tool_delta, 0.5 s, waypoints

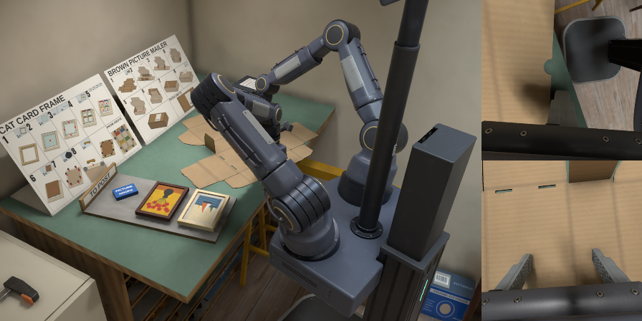R 20 906 1382, -33 91 -24, -60 0 80, 90. L 102 908 1183, 9 99 -11, 59 -14 -80, 0. Base. Camera 1803, 0 58 81, 100 0 0

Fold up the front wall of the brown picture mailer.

R495499510500499500501 L500489502500500500501 B500500500
